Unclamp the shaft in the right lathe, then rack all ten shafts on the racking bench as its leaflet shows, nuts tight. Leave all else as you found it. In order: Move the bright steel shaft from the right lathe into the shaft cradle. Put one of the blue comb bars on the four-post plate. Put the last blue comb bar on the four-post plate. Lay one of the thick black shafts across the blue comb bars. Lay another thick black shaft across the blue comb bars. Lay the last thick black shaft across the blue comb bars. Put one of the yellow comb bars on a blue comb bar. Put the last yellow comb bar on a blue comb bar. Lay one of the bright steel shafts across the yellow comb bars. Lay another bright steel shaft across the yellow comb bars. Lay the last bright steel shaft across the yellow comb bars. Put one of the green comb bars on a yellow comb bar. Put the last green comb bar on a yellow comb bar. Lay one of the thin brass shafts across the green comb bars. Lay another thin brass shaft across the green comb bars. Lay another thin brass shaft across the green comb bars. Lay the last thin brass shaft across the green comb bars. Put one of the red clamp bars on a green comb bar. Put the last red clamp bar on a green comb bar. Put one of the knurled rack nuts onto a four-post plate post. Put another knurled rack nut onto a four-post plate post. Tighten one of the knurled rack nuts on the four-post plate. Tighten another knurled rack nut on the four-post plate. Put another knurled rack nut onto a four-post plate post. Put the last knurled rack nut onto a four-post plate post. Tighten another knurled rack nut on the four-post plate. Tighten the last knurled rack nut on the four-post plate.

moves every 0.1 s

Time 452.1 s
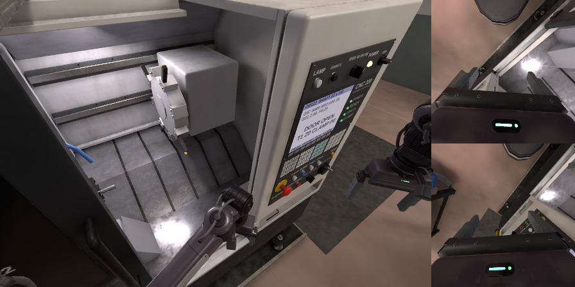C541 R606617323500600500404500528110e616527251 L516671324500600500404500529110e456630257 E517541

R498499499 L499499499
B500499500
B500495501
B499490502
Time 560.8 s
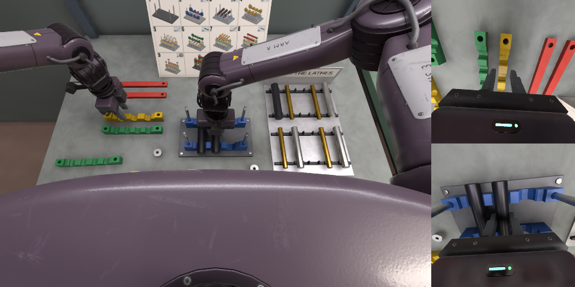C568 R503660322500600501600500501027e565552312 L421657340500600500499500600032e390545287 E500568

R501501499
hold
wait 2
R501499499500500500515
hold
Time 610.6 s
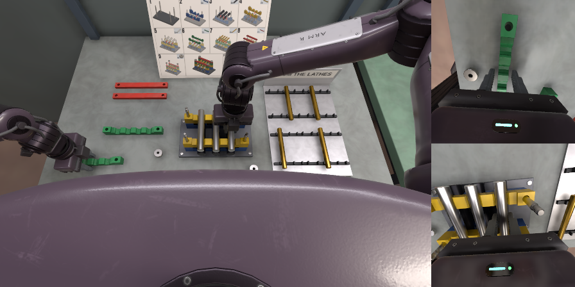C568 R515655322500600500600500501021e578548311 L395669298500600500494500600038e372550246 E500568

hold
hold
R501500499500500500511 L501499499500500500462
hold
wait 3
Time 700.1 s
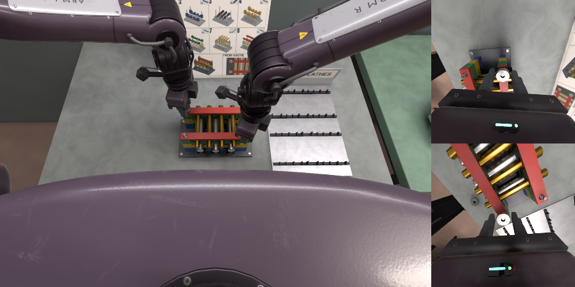C568 R525638311500600499531500595037e582520305 L479637333500600500505500600037e416540306 E500568

R500500499500445501500e502503500 L500500499499445500500
R500499499500444501500 L501499499500444500500e502500501
R500499499500444500500e502504501 L500500498500444500500e502499501
R500499499500445500500 L500498499500445500500e503499501
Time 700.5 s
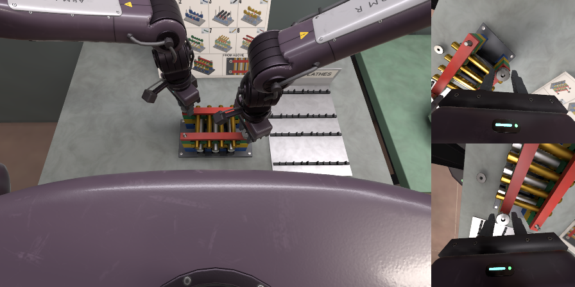C568 R525638311500600500449500586037e582520304 L479637333500600500429500570037e416540306 E500568

R500500499500445500500 L500499499499445500500e502499501
R500500499500448500500 L500499499500448500500
R500499499500468500500 L499500499500468500500
R500499499500489500500 L500500498500489500500
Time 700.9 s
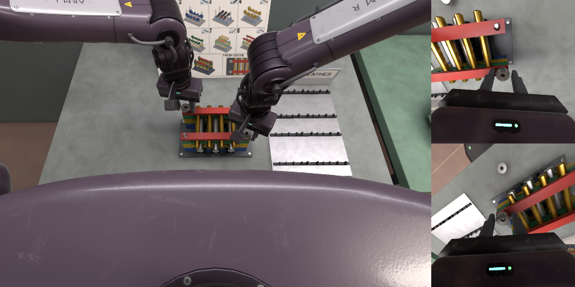C568 R525638311500600500409500542037e580517304 L479638333500600500402500518037e416541306 E500568

hold
hold
hold
hold
R500499499500500500485 L499499499500500500485
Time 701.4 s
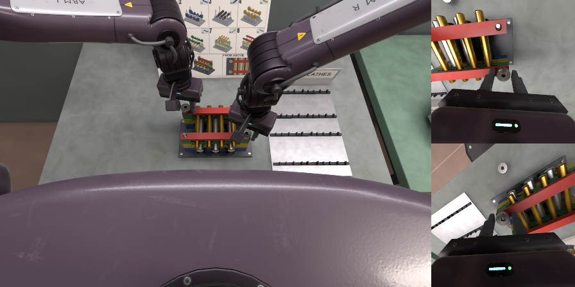C568 R525638311500600500409500542037e579517304 L479638333500600500402500517037e416542306 E500568

hold
hold
R500500499
hold
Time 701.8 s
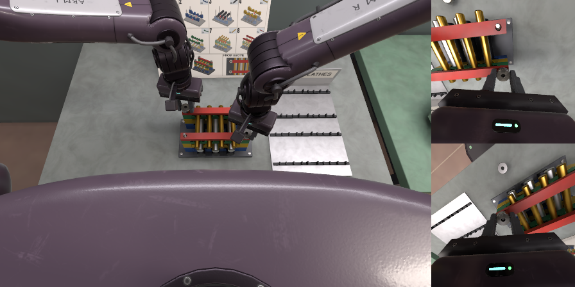C568 R525638311500600499409501542029e579517304 L479637333500600500402500517029e416542306 E500568

L500500499
R500500499500513500490 L500500499500512500500e503495501
R500500499500535500500 L500500499500535500500
R500500499500550500500 L500500499500551500492
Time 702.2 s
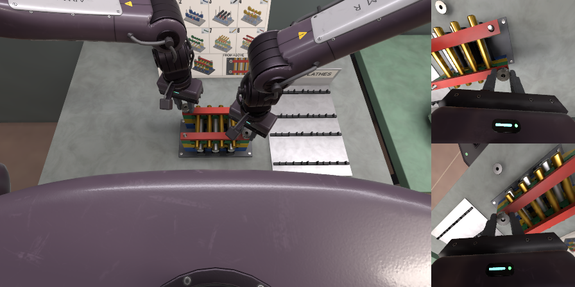C568 R525638311500600499422501563029e581519304 L479637333500600500409500541029e417539306 E500568

R500500499501555500500 L500500499500555500500e505488501
R500500499501556500500 L500500499501555500500
R500500499500556500500 L499500499501555500500
R500500499500555500500 L499500499500556500500e509487501
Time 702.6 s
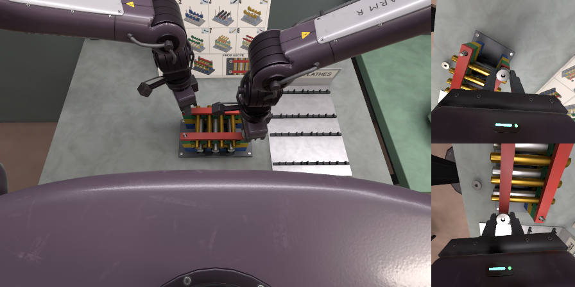C568 R525638311500600499495501600029e585525305 L479637333501600500469500595029e418535307 E500568

R500500499500555500500 L499500499500556500500
R500500499500556500500 L499500499501555500500
R500500499500556499500e505511501 L499500500501555500500e510486500
R500500499500556499500 L499500500501556500500
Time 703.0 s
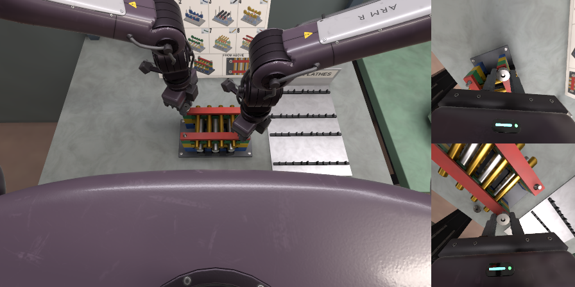C568 R525638311500600499571500570029e589531305 L479637333501600500550500587029e422528306 E500568

R500500499500555500500 L499500500501556500500
R500500499500555500500e504510500 L499500500501555500500e505495500
R500500499500556499500 L499500500501555500500e501503501
R500500499500556499500 L500500500501556500500
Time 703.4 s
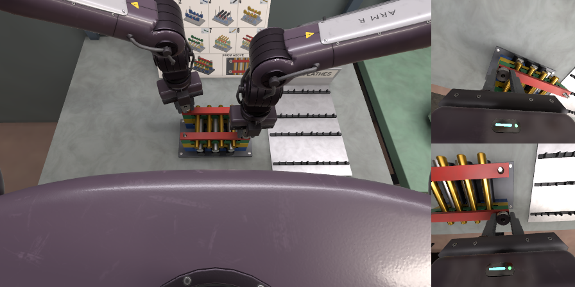C568 R525638311500600500600500494029e591535305 L479637333500600499598500520029e423525306 E500568

R500500499500556499500 L500500500501556500500e500503501
R500500499500555499500 L500500500501555499500
R500500499500555499500 L500500500500555499500e500502501
R500500499500556500500 L500500500501556500500e501502501
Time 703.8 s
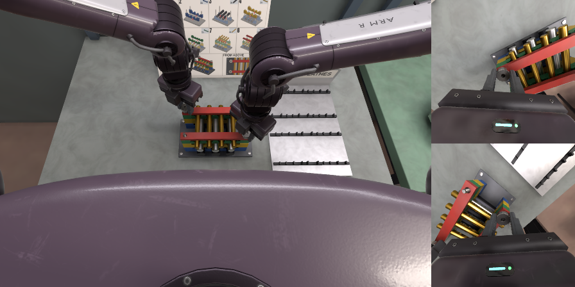C568 R525638311500600500562500422029e593540305 L479638333500600500580500440029e424525306 E500568

R500500499500556500500e499500500 L500500500501556500500e500503501
R500500499500555500500e497496501 L501500500500556500500e500503501
R500500499500555500500 L501500500500555500500e501501501
R500500499500556500500e500502500 L501500500500555499500e502500501
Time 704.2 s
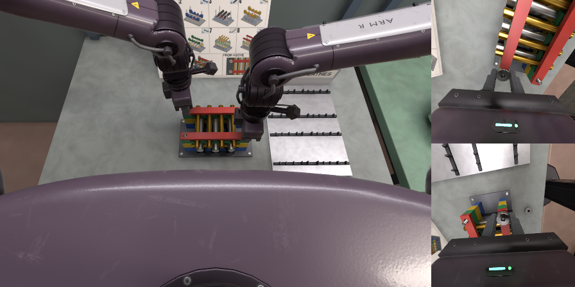C568 R525638311500600500483500401029e593541305 L479638333500600500509500400029e424525306 E500568

R500500499500556500500e498498501 L501500500500556499500e501498500
R500500499500555500500 L501500499500556500500e500502501
R500500499500555500500 L501500499500556500500
R500500499500543500500 L501500499500543500500
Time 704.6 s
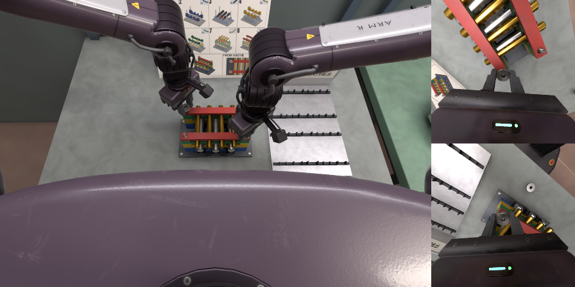C568 R525638311500600500415500447029e593542305 L479638333500600500431500427029e424525306 E500568

R500500499500521500500 L501499499500521500500
hold
hold
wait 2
R500500499500500500510 L500499499500500500510
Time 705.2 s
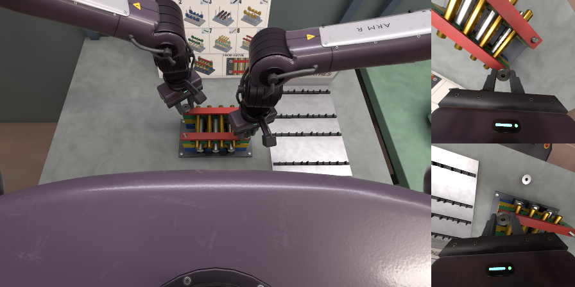C568 R525638311500600500407500464029e594544305 L479638333500600500419500441029e425523306 E500568

R500500499500500500508 L500499499500500500509
hold
hold
hold
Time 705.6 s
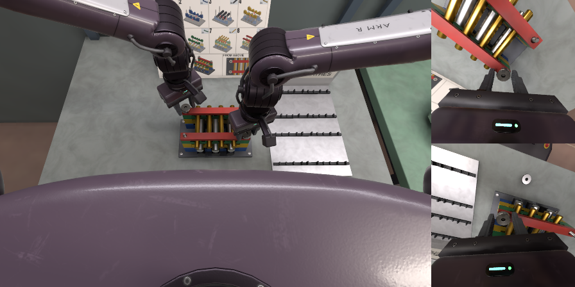C568 R525638311500600500407500464037e593544305 L479638333500600500419500442038e425523306 E500568

hold
R500499498500488500500e497494501 L500500499500487500500
R500499498500465500500 L500500499500465500500
R500499499500450500500 L500500499500450500500
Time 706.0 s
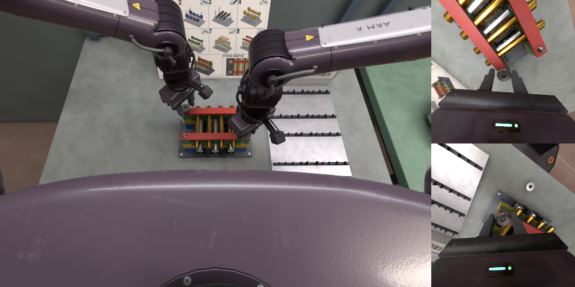C568 R525639311500600500425500434037e593542305 L479638333500600500444500417038e424525306 E500568

R500499499500445500500e495491501 L499500498500445500500
R500499499500444500500 L499499498500444500500
R500499499500445500500 L500499498500444500500
R500500499500445500500e495489501 L500500499500445500500
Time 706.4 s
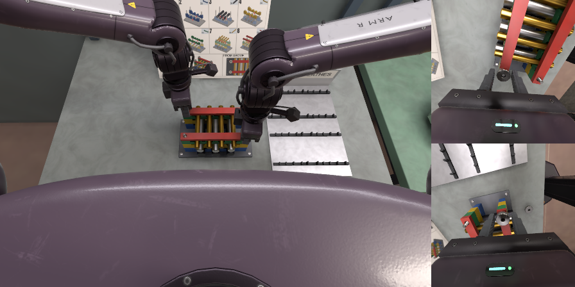C568 R525638310500600500498500400037e592538305 L479638333500600500525500403038e420532306 E500568

R500500499500444500500 L500500499500445500500
R500499499500444500500 L500499499500444501500
R500499499500445500500e496488500 L500499499500444501500
R500499499500445500500 L500500499500445500500
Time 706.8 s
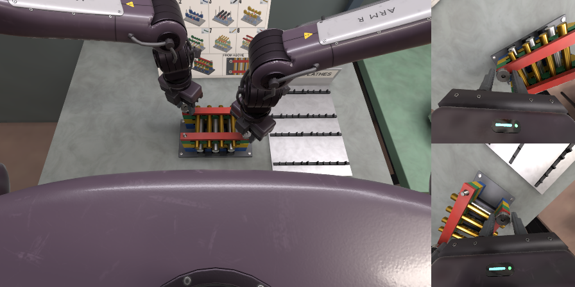C568 R525638311500600500574500432037e589532305 L479638333500600500589500454038e417538306 E500568

R500499499500445500500 L500500499500445500500e497510500
R500499499500444501500 L500499499500445500500e502501501
R500500499500444501500 L500499499500445500500e503500501
R500500498500445500500 L501499498500444500500e503500501
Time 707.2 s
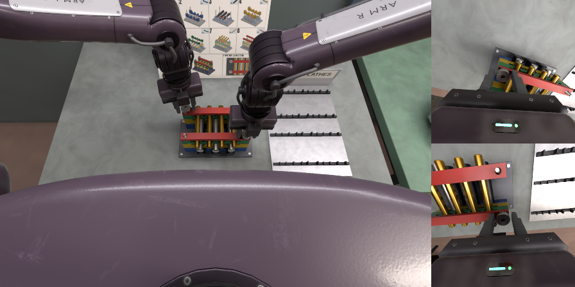C568 R525638311500600500599500510037e587528305 L479638333500600500594500535038e416540306 E500568

R500499499500445500500 L500500498500444500500e503500501
R500499499500444500500 L500499499500445500500
R500500499500444500500e490487499 L500499499500445500500e502501501
R500499499500445501500 L500500499500444500500
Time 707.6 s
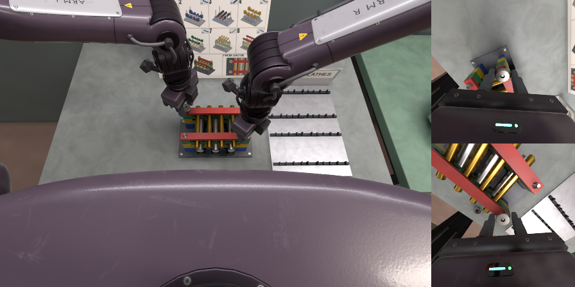C568 R525638311500600500558500581037e583522305 L479638333500600500536500593038e416541306 E500568

R500499499500445501500e499498499 L500499499500444500500e503499501
R500499499500445500500 L500499498499445500500e503498501
R500499499500444500500e500503501 L501499498499445500500e502500501
R500499499500444500500 L500500499500444500500e502501501
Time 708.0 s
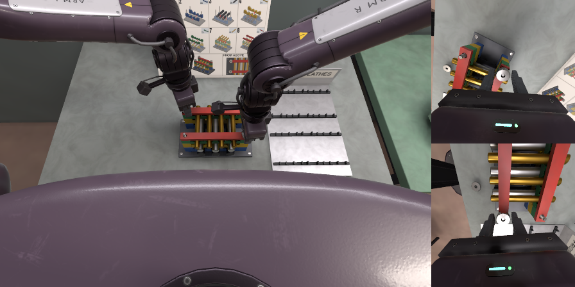C568 R525638311500600500478500598037e582520305 L479638333500600500454500589038e416540306 E500568

R500500499500445500500e501503501 L499499499500444500500e501502501
R500500499500445500500 L500499499500445500500e503498501
R500500499500445501500e497496499 L500500499500445500500
R500499499500457501500 L500499499500457500500
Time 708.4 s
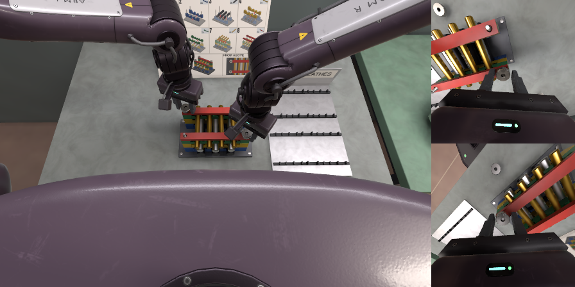C568 R525638311500600500414500551037e581519304 L479638333500600500404500527038e416541306 E500568

R500499499500479500500 L500499498499479500500
hold
L500500499
hold
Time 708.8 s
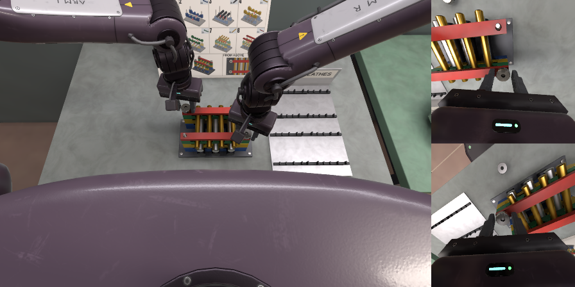C568 R525638311500600500409500542037e581518304 L479638333500600500401500517038e416542306 E500568

hold
R501500498500500500485 L500499499501500500484
hold
R500499499 L500499499500500500500
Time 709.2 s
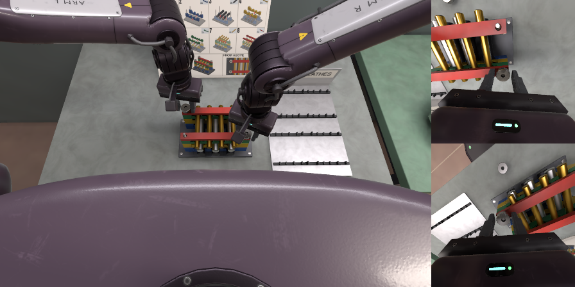C568 R525638311500600500409500542037e581518304 L479638333500600500401500517034e416542306 E500568

hold
hold
hold
R500499499500504500500 L500499499500504500500
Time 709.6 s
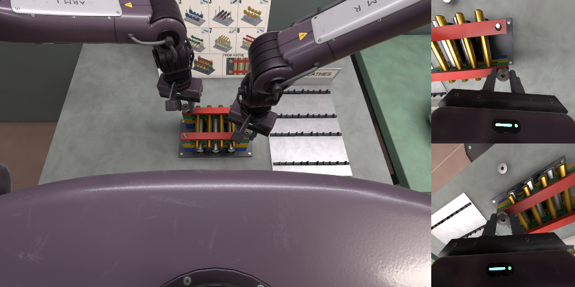C568 R525638311500600500409500543029e581518304 L479638333500600500402500518029e416542306 E500568

R500499499500524500500 L500499499500523500490e503493501
R500499499500544500490 L500499499500544500500
R500500499500553500500 L500499499500554500500
R500499499500555500500 L500499499500556500500e506487501
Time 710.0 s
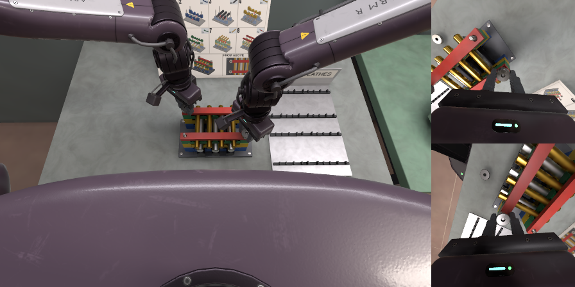C568 R525638311500600500454500589029e584523305 L479638333500600500433500574029e417539307 E500568

R500499499500556499500 L500499499500556500500
R500499499500556499500 L499499499500555500500e505486500
R500499499500556500500 L499499499500555500500
R500499499500556500500e506511501 L499499499500556500500e508487500
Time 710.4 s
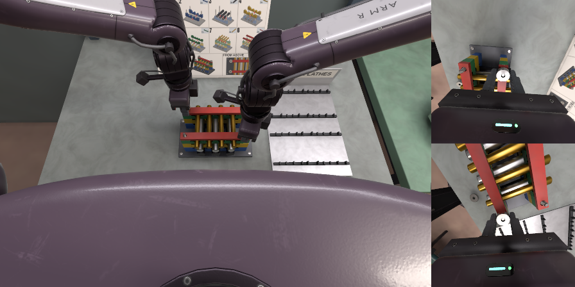C568 R525638311500600500536500593028e587529305 L479638333500600500511500599029e420532307 E500568

R500499499500555500500 L499499500500556500500
R500499499500555500500 L499499500500555500500e509486500
R500499499500555500500 L499499500501555500500
R500499499500556500500e504510500 L499499500501556500500
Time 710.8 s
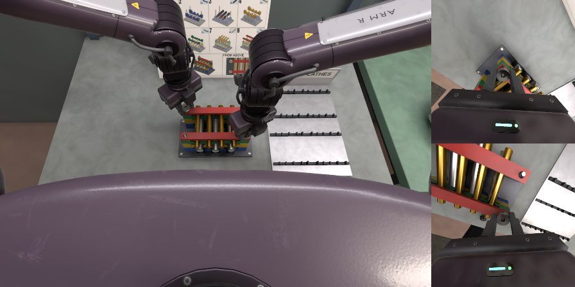C568 R525638311500600500593500536028e590534305 L479638333500600500581500558029e423527306 E500568

R500499499500556500500 L499499500501556500500e504496500
R500499499500556499500 L500499500501555499500e500505501
R500499499500556499500 L500499500500555499500
R500499499500555500500 L500499500500555499500e502502501
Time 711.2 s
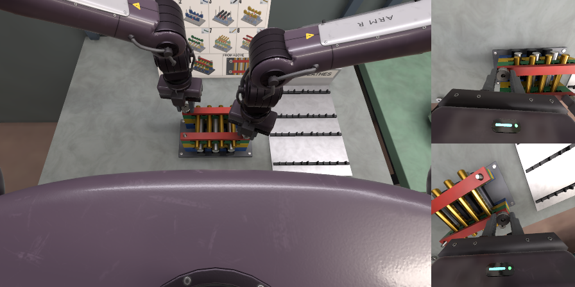C568 R525638311500600500588500453028e592538305 L479638333500600499598500478029e424525306 E500568

R500499499500555500500 L500499500501555499500
R500499499500555500500e502508500 L500499500501556499500e499502500
R500499499500555500500e499499501 L500499500500556499500e498505501
R500499499500555500500e498497501 L500499500500555499500e500503501
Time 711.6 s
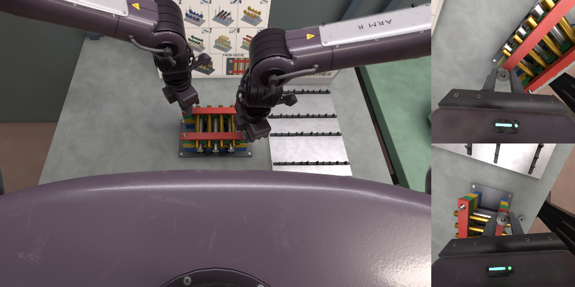C568 R525638311500600500525500403028e593541305 L479638333500600500548500412029e424526306 E500568

R500499499500556500500 L501499500500555499500e500503501
R500499499500556500500e500500500 L501499500500556499500
R500499499500556500500e498496501 L501499500500556499500e501501500
R500499499500555500500 L501499499500555500500
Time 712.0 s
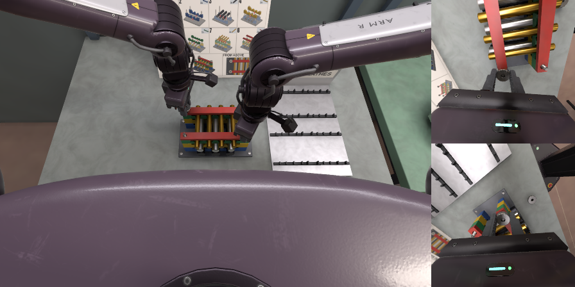C568 R525638311500600500444500417028e593540305 L479638333500600500467500406029e424525306 E500568

R500499499500555500500 L501499499500555500500
R500499499500552500500e500508500 L501499499500552500500
R500499499500532500500 L501499499500532500500
R500499499500512500500 L500499499500512500500
